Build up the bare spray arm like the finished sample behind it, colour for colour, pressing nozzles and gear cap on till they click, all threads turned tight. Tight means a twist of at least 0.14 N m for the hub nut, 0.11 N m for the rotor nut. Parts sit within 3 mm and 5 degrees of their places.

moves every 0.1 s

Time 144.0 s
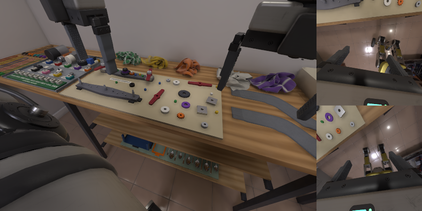C542 R543535290500600500578500438110e592494239 L465531317500600500578500438110e400492289 E539542

hold
R500497500 L500497500
R500491500e500491500 L500491500e500491500
R500484500e500483500 L500484500e500483500
R500482500e501480500 L500482500e499480501
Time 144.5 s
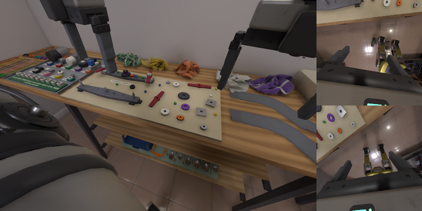C542 R543535290500600500578500438110e592495239 L465531317500600500578500438110e400493289 E539542

R500487500e501486500 L500486500e500486501
R500494500 Le500494500
hold
hold
hold
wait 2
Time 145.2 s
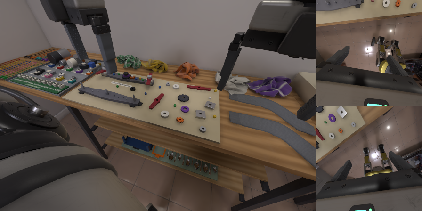C542 R543535290500600500578500438110e592494239 L465531317500600500578500438110e400492289 E539542

B500500503
B500500509
B500500516
B500500522
B500500527
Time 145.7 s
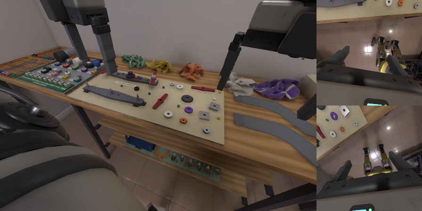C542 R543535290500600500578500438110e592494239 L465531317500600500578500438110e400492289 E539542

B500500533
B500500539
L499500500 B500500544
B500500549
R499500501 B500500554
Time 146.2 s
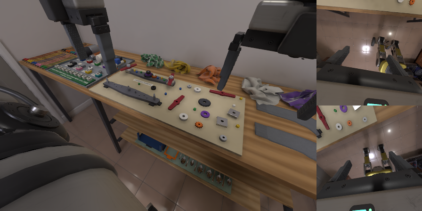C542 R543535290500600500578500438110e592494239 L464531317500600500578500438110e400492289 E539542

B500500559
B500500564
B500500568
B500500571
B500500574
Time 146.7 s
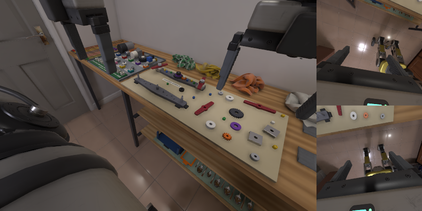C542 R543535290500600500578500438110e592494239 L464531317500600500578500438110e400492289 E539542

L499500499 B500500578
B500500581
B500500583
B500500584
B500500586
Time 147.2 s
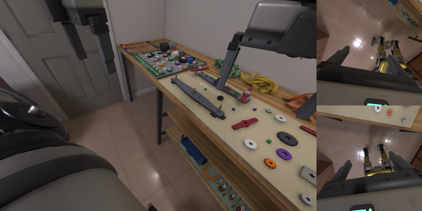C542 R543535290500600500578500438110e592494239 L464531317500600500578500438110e400492288 E539542

B500500587
B500500587
B500500587
B500500587
B500500587
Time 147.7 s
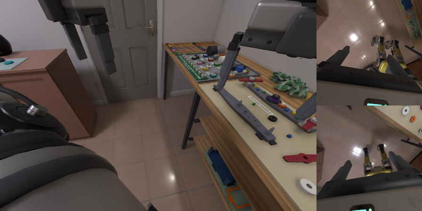C542 R543535290500600500578500438110e592494239 L464531317500600500578500438110e400492288 E539542

B500500585
B500500583
B500500581
B500500579
B500500577
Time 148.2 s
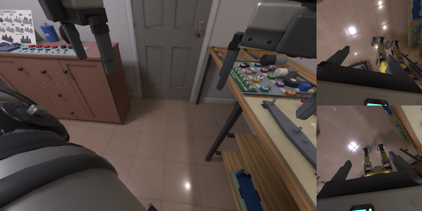C542 R543535290500600500578500438110e592494239 L464531317500600500578500438110e400492288 E539542

B500500573
B500500569
B500500565
B500500561
B500500557
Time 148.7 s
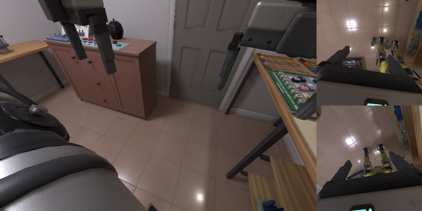C542 R543535290500600500578500438110e592494239 L464531317500600500578500438110e400492288 E539542

L501500500 B500500552
B500500547
B500500541
B500500535
R501500499 B500500530
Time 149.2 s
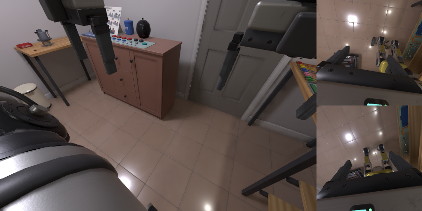C542 R543535290500600500578500438110e592494239 L464531317500600500578500438110e400492289 E539542

B500500524
L501500501 B500500518
B500500512
hold
B503500498
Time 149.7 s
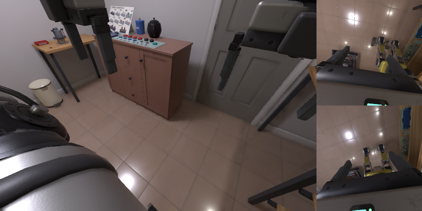C542 R543535290500600500578500438110e592494239 L465531317500600500578500438110e400492289 E539542

B511500488
B521500476
B531499464
R502501501 B540498454
R502500500 L502500500 B548497446
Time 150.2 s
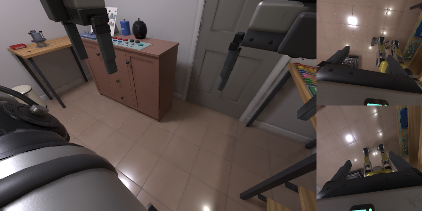C542 R543535290500600500578500438110e593494239 L465531317500600500578500438110e401492289 E539542

B555497438
L502500501 B560497431
B565496425
B568495421
B570494420
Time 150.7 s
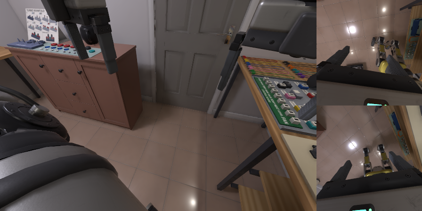C542 R543535290500600500578500438110e593494239 L465531317500600500578500438110e401491289 E539542

B570494420
R501500499 B568495421
B565496424
R500500499 B561496429
B556496436
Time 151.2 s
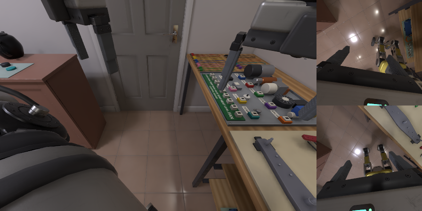C542 R544535290500600500578500438110e593494239 L465531317500600500578500438110e401491289 E539542

B549497444
B541498452
B532499462
B523500473
R498499499 L498500499 B514500485
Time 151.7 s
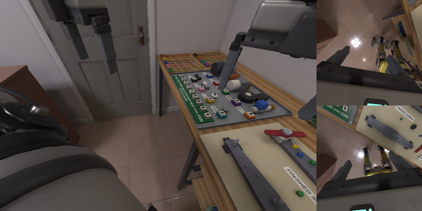C542 R543535290500600500578500438110e592494239 L465531317500600500578500438110e400491289 E539542

R498499500 B505500493
B500500490
B499500478
B500500463
B500500450
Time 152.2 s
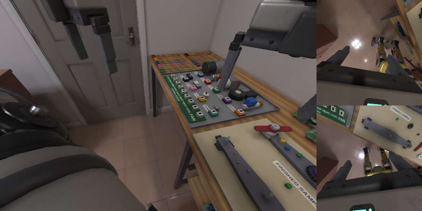C542 R543535290500600500578500438110e592494239 L465531317500600500578500438110e401492289 E539542

L501500500 B500500440
R500500499 B500500432
B501500427
L501500500 B501500424
B500500424
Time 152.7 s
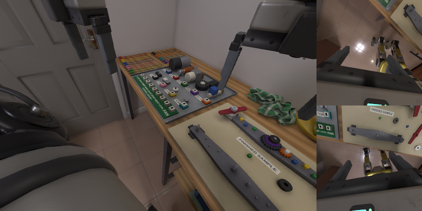C542 R543535290500600500578500438110e592494239 L465531317500600500578500438110e401492289 E539542

B500500427
R500500499 B500500432
B500500440
B500500450
B500500462
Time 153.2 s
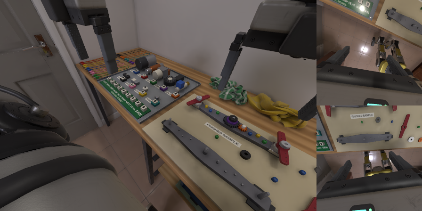C542 R543535290500600500578500438110e592494239 L465531317500600500578500438110e401491289 E539542

L499500500 B500500476
R499500501 B500500489
L498500500
L499500500
hold
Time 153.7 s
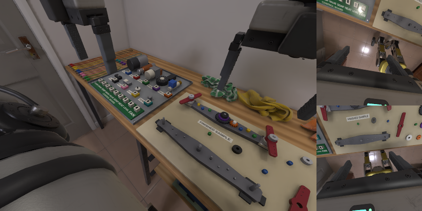C542 R543535290500600500578500438110e592494239 L465531317500600500578500438110e400492289 E539542

hold
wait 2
E494501
E472504
E440509
E405514
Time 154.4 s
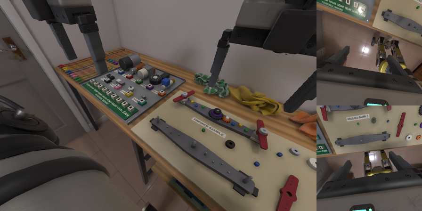C543 R537535294500600500584500445110e591494248 L457530314500600500584500445110e395491279 E533543

E380517
E370518
E376518
E399515
E434510
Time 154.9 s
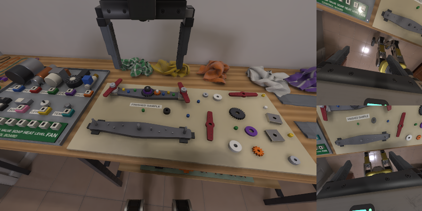C548 R492533304500600500600500505110e562492298 L415528273500600500600500505110e385490209 E497548

hold
hold
hold
hold
hold
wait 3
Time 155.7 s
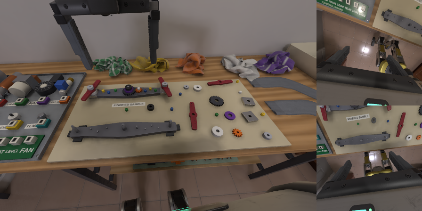C549 R483532303500600500599500517110e554491306 L410528263500600500599500517110e389489196 E490549

L497501501501499499500
L494503503502498497500
L491505505503496495500
L489508507504495493500e488521500
L487510509504494492500e484527501
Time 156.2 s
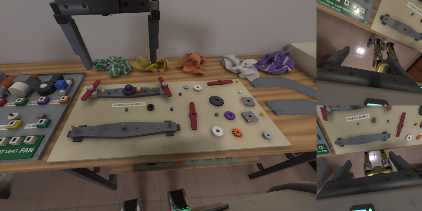C549 R483532303500600500599500517110e554491306 L406531265508600505597491522110e385495195 E490549

L485514511504494491500e483530504
L485517514504494490500e483533507
L488521518503495490500e482537512
L490524522502496490500e483537517
L494527526501497490500e484538524
